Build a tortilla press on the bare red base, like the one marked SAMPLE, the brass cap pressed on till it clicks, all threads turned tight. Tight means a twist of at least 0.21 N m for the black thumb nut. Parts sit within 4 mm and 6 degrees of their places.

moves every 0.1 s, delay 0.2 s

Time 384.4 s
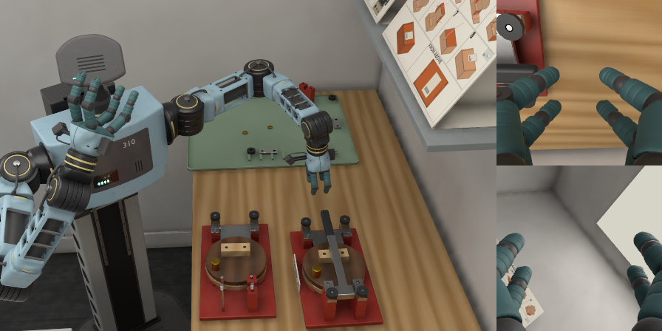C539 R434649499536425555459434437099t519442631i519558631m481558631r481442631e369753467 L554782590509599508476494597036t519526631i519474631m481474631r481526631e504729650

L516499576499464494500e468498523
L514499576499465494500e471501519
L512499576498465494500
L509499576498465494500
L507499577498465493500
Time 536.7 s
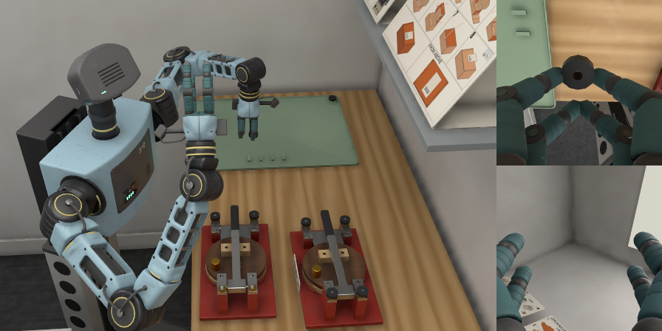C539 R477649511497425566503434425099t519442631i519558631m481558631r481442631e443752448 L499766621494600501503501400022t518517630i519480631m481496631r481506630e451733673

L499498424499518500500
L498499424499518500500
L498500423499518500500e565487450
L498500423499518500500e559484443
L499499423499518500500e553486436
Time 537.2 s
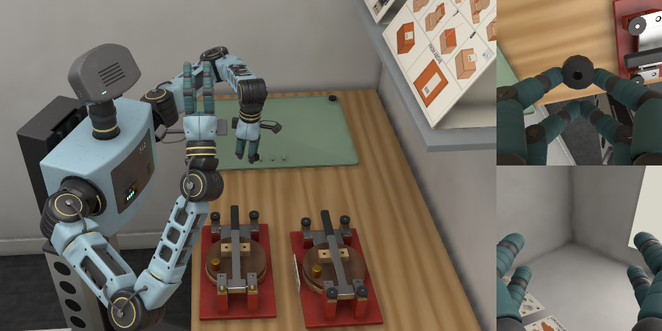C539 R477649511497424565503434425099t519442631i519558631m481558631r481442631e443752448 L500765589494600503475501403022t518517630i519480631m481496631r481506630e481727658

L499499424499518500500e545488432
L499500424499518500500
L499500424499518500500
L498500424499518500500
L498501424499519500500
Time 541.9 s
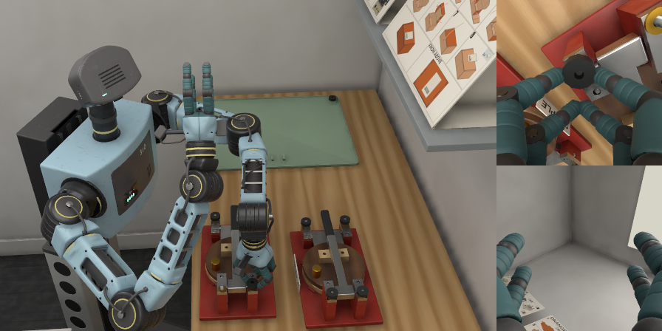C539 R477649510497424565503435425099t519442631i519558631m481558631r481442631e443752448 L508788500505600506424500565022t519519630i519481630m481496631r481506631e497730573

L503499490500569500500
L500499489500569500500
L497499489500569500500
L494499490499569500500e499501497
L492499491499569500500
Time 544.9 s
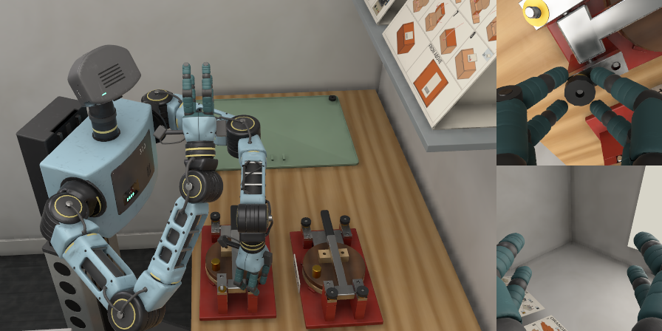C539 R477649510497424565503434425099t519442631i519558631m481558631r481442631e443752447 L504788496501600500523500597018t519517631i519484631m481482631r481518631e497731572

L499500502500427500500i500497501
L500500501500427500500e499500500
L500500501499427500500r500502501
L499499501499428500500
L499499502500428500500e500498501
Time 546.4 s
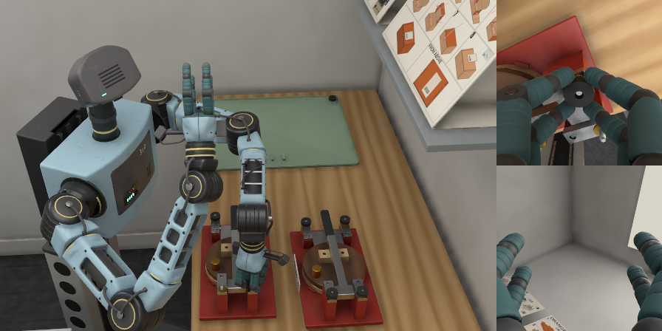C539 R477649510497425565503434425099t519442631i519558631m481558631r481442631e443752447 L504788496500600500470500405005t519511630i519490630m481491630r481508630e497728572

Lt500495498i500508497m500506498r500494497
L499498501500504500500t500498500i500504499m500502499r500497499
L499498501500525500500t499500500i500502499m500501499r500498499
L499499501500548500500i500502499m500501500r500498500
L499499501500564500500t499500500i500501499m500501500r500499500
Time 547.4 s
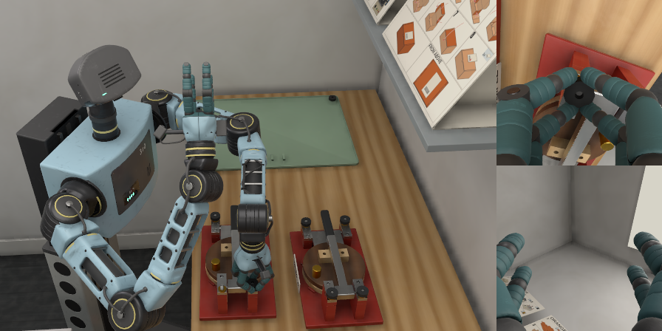C539 R477649510497424565503434425099t519442631i519558631m481558631r481442631e443752447 L504788496500600500401500484002t519509630i519490630m481492630r481508630e497729572

L499499501500572500500m500499500
L499499501500572500500
L499499501500573500500t499499500i500503499m500502500r500498499
L499499501500573500500t499498499i500504498m500503499r500496498e500502501
L499499502500572500500
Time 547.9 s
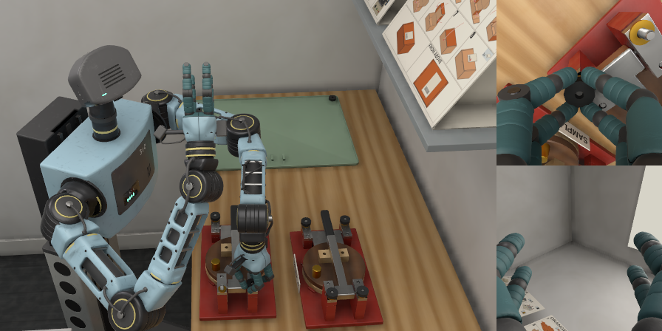C539 R477649510497424565503434425099t519442631i519558631m481558631r481442631e443752447 L504788496500600500441500581002t519509630i519491630m481491630r481509630e497731572

L499499502500572500500r500497499
Re501500501 L499499502500572500500i500503499e499500499
L499499502500572500500m500503499r500497499
L499499502500572500500i500504499
L499499502500572500500
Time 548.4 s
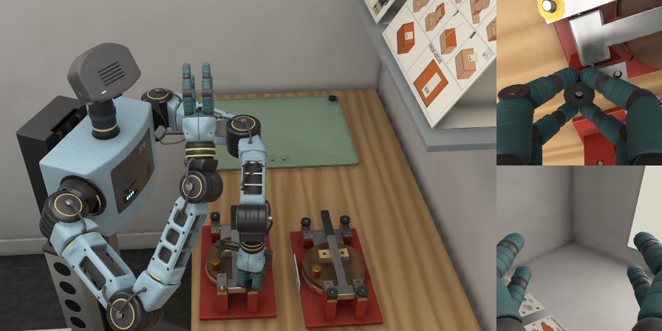C539 R477649510497424565503434425099t519442631i519558631m481558631r481442631e442752447 L504789496500600500546500589001t519508630i519491630m481492630r481508630e497731572

Re501500501 L499499502500573500500e499500498
L499499502500573500500
L499499502500572500500
L499499502500572500500
Re501500500 L499499502500572500500e499499498
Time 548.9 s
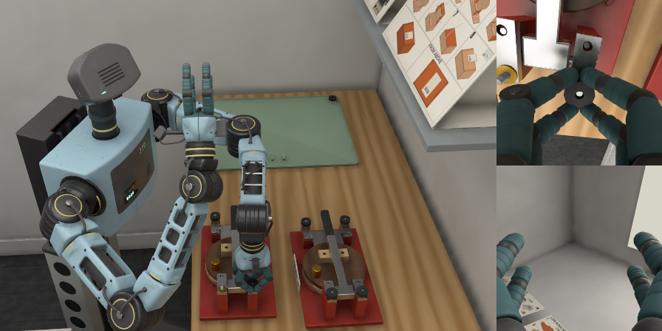C539 R477649510497424565503434425099t519442631i519558631m481558631r481442631e443752447 L504789496500600500600500499001t519509630i519492630m481492630r481508630e497732572

L499499502500572500500t500499500i500502499m500502499r500498499
L499499501500572500500t500501500i500500499m500499500r500500499
L500499501500565500500t500505501i500495500m500495501r500505501
L500499501500524500500t499507501i500493501m500492501r500507501e500500500
L499499502499477500500t499507501i500493501m500492501r500507501
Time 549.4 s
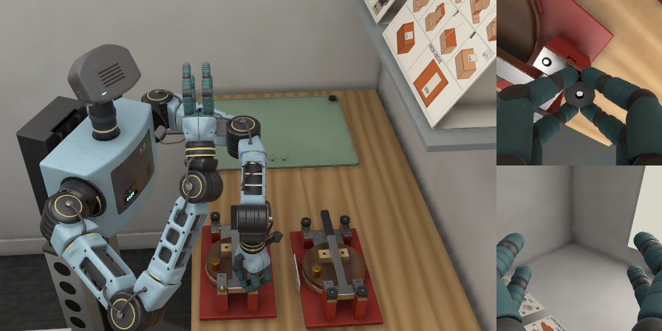C539 R477649510497424565503434425099t519442631i519558631m481558631r481442631e443752447 L504789496500600501546501411004t519510630i519490630m481491630r481509630e497732572

L499499502500444499500m500493501r500505501
Re500500499 L499499502500431500500m500497501e500499500
L499499501500428500500
L499499501500427500500
L499500501500427500500m500501500e499499499
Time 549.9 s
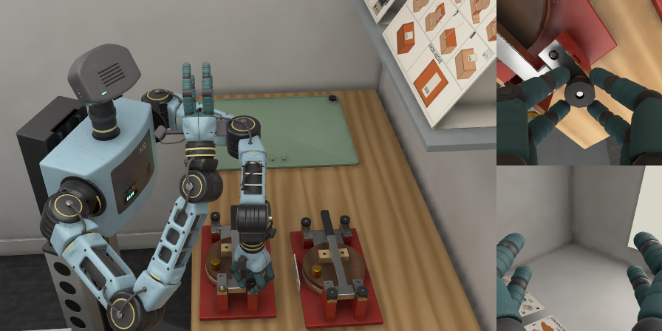C539 R477649510497424565503434425099t519442631i519558631m481558631r481442631e443752447 L504788496500600500591500459017t518517631i519484631m481483631r481516631e497732572

L500500502500428500500
L500499502500428500500
L500499502500428500500e499497498
L499499501500427500500
L499499501500427500500
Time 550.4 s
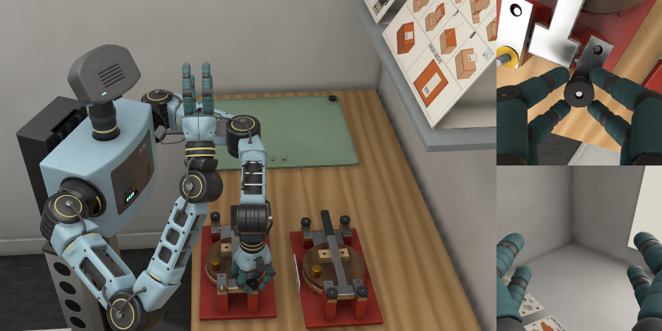C539 R477649510497424565503434425099t519442631i519558631m481558631r481442631e443752447 L504788496500600500577500563018t518517631i519483631m481484631r481516631e497731572

L499499501500427500500
L499500502500428500500
L499500502500428500500e500500500
L499499502500428500500
L499499501500427499500e499497500
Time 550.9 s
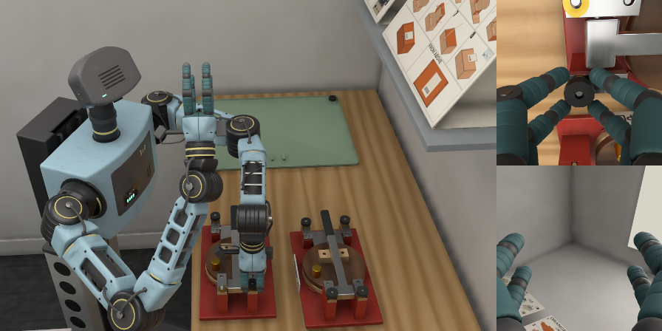C539 R477649510497424565503434425099t519442631i519558631m481558631r481442631e443752447 L504788496500600500478500597018t518517631i519483631m481484631r481516631e497731572

L499500501500427499500
L500499501500428500500e499497499
L500499502499428500500
L500499502499428500500
L499500502500427500500
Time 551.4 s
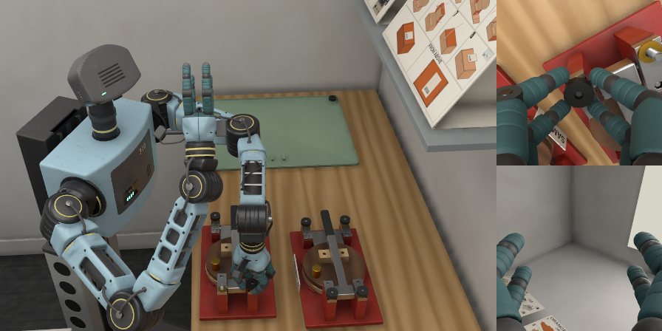C539 R477649510497424565503434425099t519442631i519558631m481558631r481442631e443752447 L504788496500600500403500523018t518517631i519483631m481484631r481516631e497730572

L499500501500427500500e499499499
L499499501500428500500t500495500i500505500m500505500r500495500
L499499501500428499500
L499499502500432500500t500495500i500505500r500495500e499496498
L499500502500452500500t500497499i500504498m500505498r500495498
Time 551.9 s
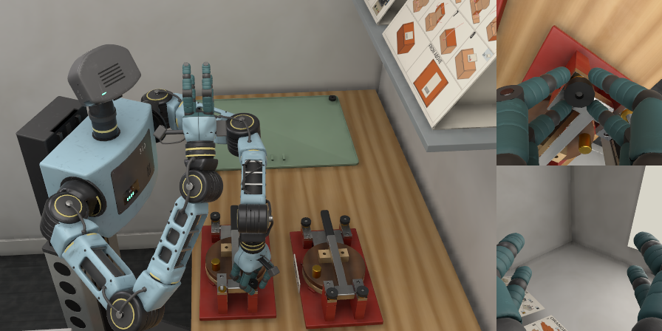C539 R477649510497424565503434425099t519442631i519558631m481558631r481442631e442752447 L504788496500600500436500424011t518513631i519486631m481487631r481513631e497730572

L499499502500475500500t500494497i500510496m500511495r500490496
Lt500490496i500514494m500515493r500487494
Lt500495498i500508497m500508497r500493497
Lm500506498
L499498501500504500500i500504498m500505498r500495498
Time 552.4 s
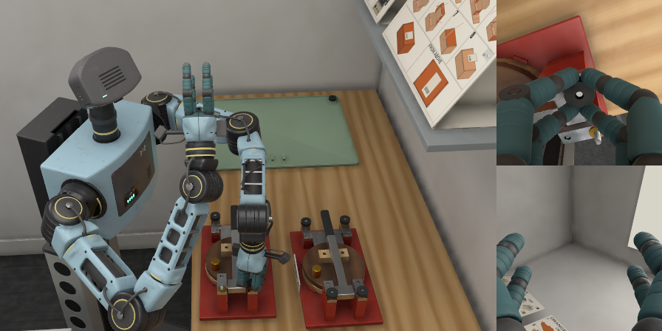C539 R477649510497424565503434425099t519442631i519558631m481558631r481442631e443752447 L504789496500600500473500404000t518508629i519493629m481493629r481508629e497729572

L499498501500525500500t500498500i500504499m500504499r500496499
L499499501500548500500i500503499
L499499501500565500500e499501499
L499499501499571500500i500505498
L499499501499572500500i500504499m500502499r500496499
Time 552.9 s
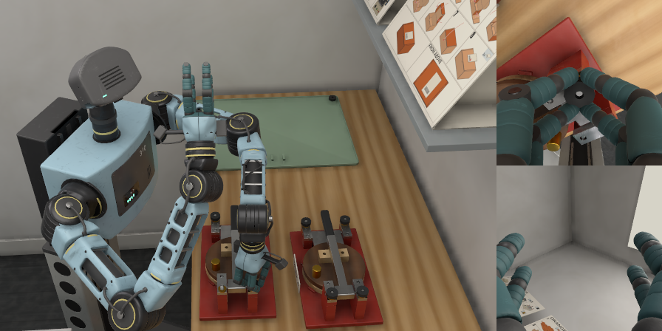C539 R477649510497424565503434425099t519442631i519558631m481558631r481442631e443752447 L504789496500600501433500426001t519508630i519491630m481493630r481508630e497729572

L499499502500572500500t500499500i500503499r500497499
L499499501500573500500t499500500i500502500m500501500r500499500e499501499
L499499501500573500500i500501500m500499500
L499499501500573500500t500501500r500501500
L499499502500572500500i500501500m500499500
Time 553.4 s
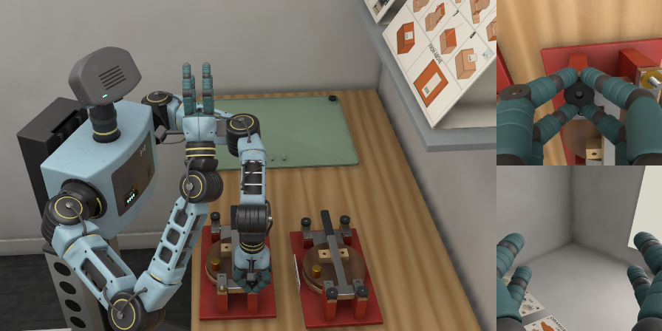C539 R477649510497425565503434425099t519442631i519558631m481558631r481442631e443752447 L504789496500600500404500527002t518509630i519491631m481492630r481509630e497730572

L499500502500572500500i500500499e500501498
L499500501500573500500i500500499
L499499501500573500500i500500499m500499501
L499499501500573500500i500501500m500499500
L499499501500572500500t500499500i500502500m500501500r500498500e499501498
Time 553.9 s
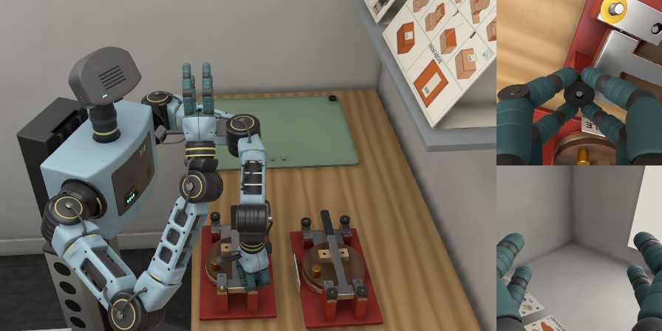C539 R477649510497424565503434425099t519442631i519558631m481558631r481442631e443752447 L504789496500600500481500598003t519509630i519490630m481492630r481509630e497731572

L499500501500572500500i500503500
L499499502500573500500
L499499502500573500500i500501499r500499499e500501499
L499500502500573500500t499501500i500501499m500499500
L499500502500572500500r500500499
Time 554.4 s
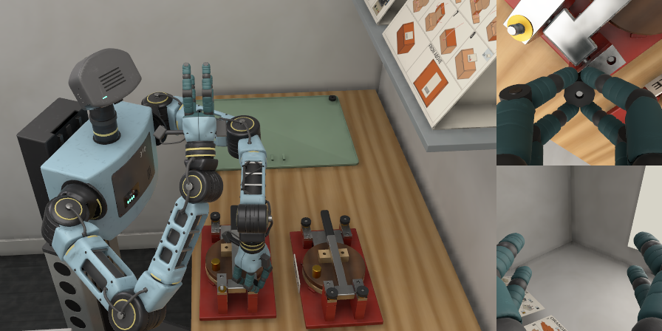C539 R477649510497424565503434425099t519442631i519558631m481558631r481442631e443752447 L504789496500600500579500561002t519509630i519491631m481492630r481509631e497732572

L499499502500572500500i500501500
L499499502500573500500i500500501m500498500r500500501e499500498
L499499502500573500500t500499500i500501500m500499500r500499500
L499499501500573500500i500502499m500501500r500498500
L499499501500572500500t500501500i500500499m500499500r500500499e499501500
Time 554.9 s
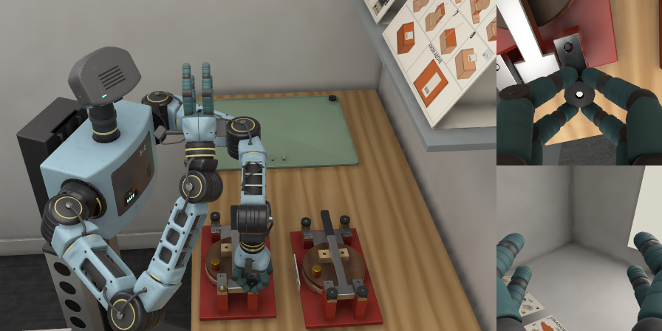C539 R477649510497424565503434425099t519442631i519558631m481558631r481442631e443752447 L504789496500600500590501456003t518510630i519491631m481492630r481509631e497732572

L499499502499564500500t500505500i500496500m500495501r500504500
L499500502499524500500t500507501i500493501m500492501r500507501
Re501500500 L499500502500477500500m500492501r500507501e500499500
L500500501500444500500t500504501m500493501
L500499501500431499500i500498500m500497500r500502500
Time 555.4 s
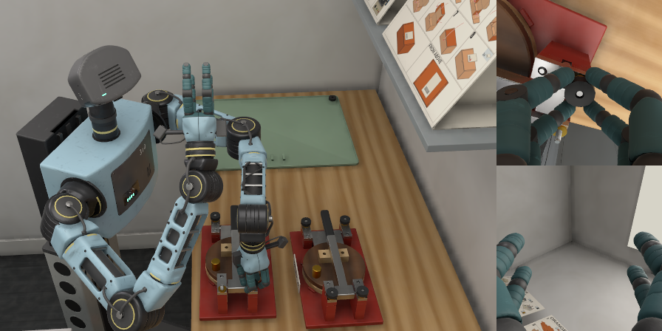C539 R477649510497424565503434425099t519442631i519558631m481558631r481442631e443752447 L504789496499600500550500413014t519515631i519486631m481486631r481514631e497733572

L499499501500428499500t500501500e499497498
L499499502500428500500t500500499m500501500
L499499502500428500500t500499500
L500499501500427500500
L500499501500427500500e499499500
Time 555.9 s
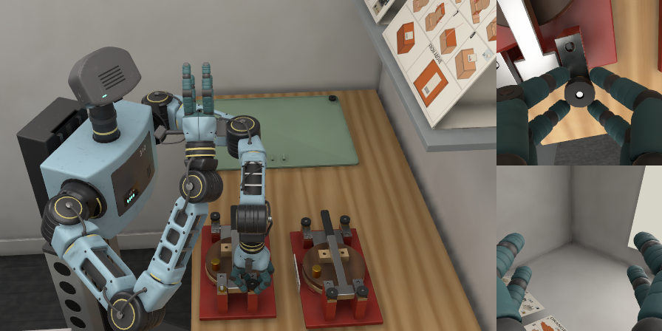C539 R477649510497424565503434425099t519442631i519558631m481558631r481442631e443752447 L504789496500600500600500502017t519517631i519484631m481483631r481516631e497732572

L499500501500427500500
L499499502500428500500
L499500502500428500500e500500500
L499499502500428500500
L499499501500427500500
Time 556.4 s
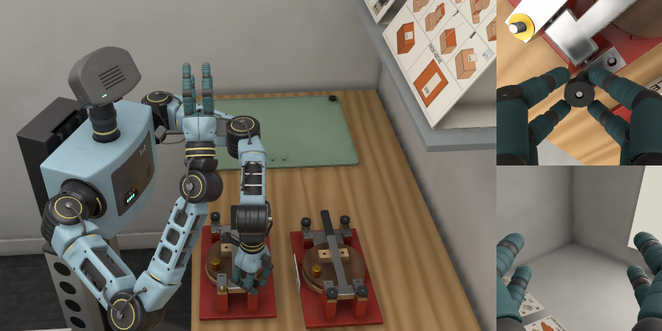C539 R477649510497424565503434425099t519442631i519558631m481558631r481442631e443752447 L504789496500600500543500590016t519516631i519484631m481484631r481516631e497732572

Re501500500 L499500501500427500500e499498499
L499500501500427499500
L500499502500428499500
L499498502499428499500e500497499
L499499502499428500500
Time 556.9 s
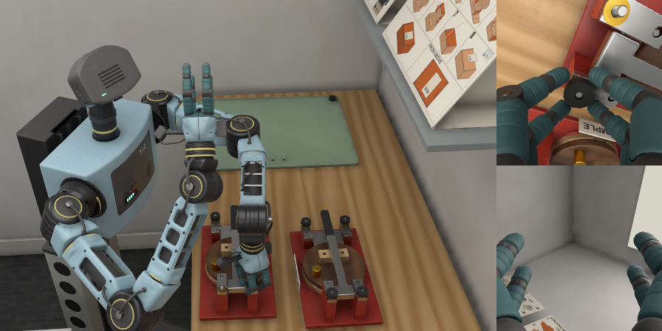C539 R477649510497424565503434425099t519442631i519558631m481558631r481442631e443752447 L504789496500600501438499578016t519516631i519484631m481484631r481516631e497731572

L499499501499427500500
L500499501500427500500e499499499
L500500501500428500500
L499500502500428500500e500498499
L499500502500428500500t500495500i500505500m500505500r500495500
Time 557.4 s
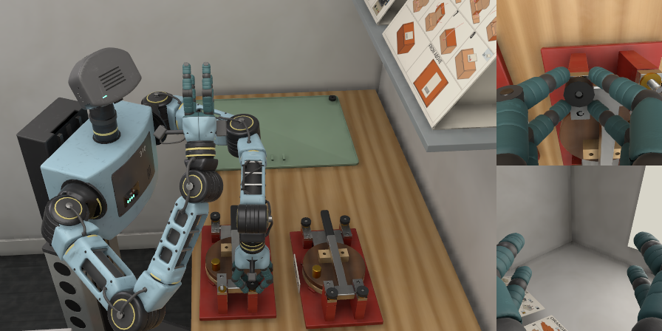C539 R477649510497424565503434425099t519442631i519558631m481558631r481442631e443752447 L504789496500600500402500479016t519516631i519484631m481484631r481516631e497730572

L499499502500427500500e499495498
L499500502500431500500i500505500r500495500
L499499501500452499500t500495498i500506498m500506498r500494498
Lt500492497i500509496m500510496r500491496
L499499502500492500500t500494497i500507497m500508497r500493497
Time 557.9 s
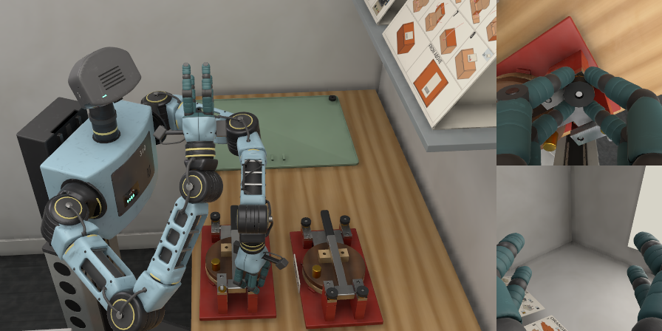C539 R477649510497425565503434425099t519442631i519558631m481558631r481442631e443752447 L504789496500600500466500406006t519511631i519489631m481489631r481511631e497729572

Lt500498499i500503499m500503499r500498499
hold
L499498501500504500500t499500500i500501500m500501500r500499500
L499498501500525500500r500499500
L499499501500548500500m500501500
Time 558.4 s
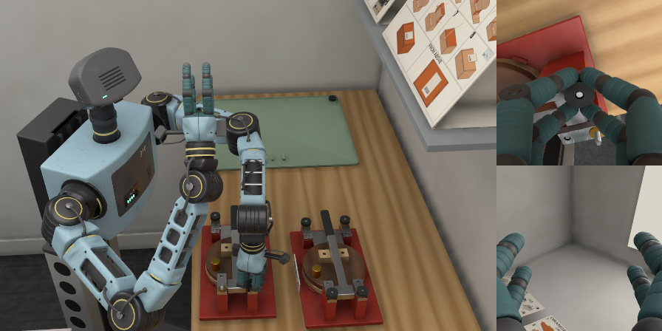C539 R477649510497424565503434425099t519442631i519558631m481558631r481442631e443752447 L504789496500600500472500404001t519508630i519491630m481492630r481509630e497729572

L499499502499565500500r500499500e501502501
L499499502499571500500i500501500m500500499
L499499502500572500500t500501501m500499500r500501500
L499499501500572500500i500499500
L499499501500572500500e499502500
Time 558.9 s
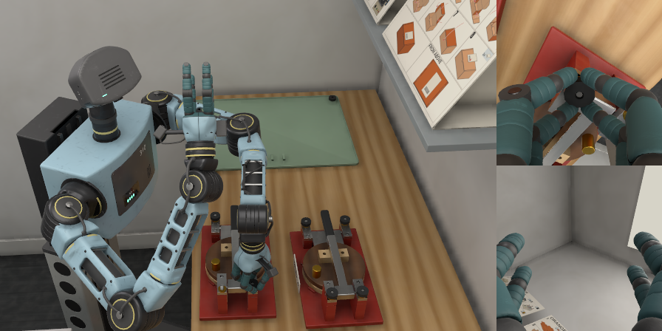C539 R477649510497424565503435424099t519442631i519558631m481558631r481442631e443752447 L504789496500600500408500462002t519509630i519490631m481491630r481509630e497730572

L499499502500573500500
L499499502500573500500
L499499502500573500500t500501500e500502501
L499499501500572500500
L499499501500572500500m500499500
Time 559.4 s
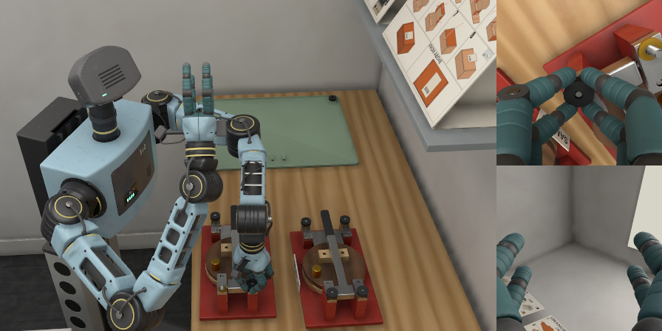C539 R477649510497424565503434425099t519442631i519558631m481558631r481442631e443752447 L504789496500600500424500566004t519509631i519489631m481491630r481510630e497731572

L499499501500573500500e499500498
L499499501500573500500i500501500
L499499501500573500500m500501500r500499500
L499499501500572500500t500499500i500502500
L499499502500572500500i500502499r500498500e500502499
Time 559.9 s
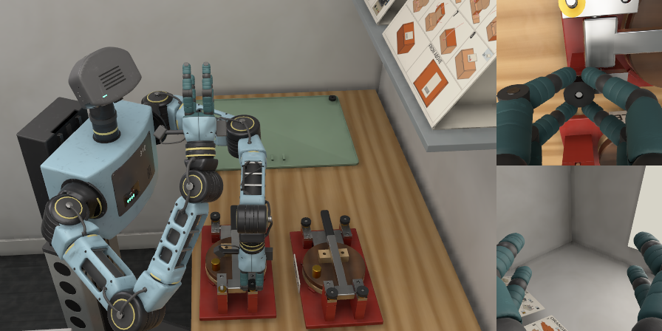C539 R477649510497425565503434425099t519442631i519558631m481558631r481442631e443752447 L504789496500600500525500597004t519510631i519490631m481491630r481510630e497731572

L499499502500573500500r500499500
L499499502500573500500t499500500i500501500e500500499
L499499502500573500500t500501500m500499500
L499499502500572500500
Re501500500 L499500502500572500500i500500499e499500498
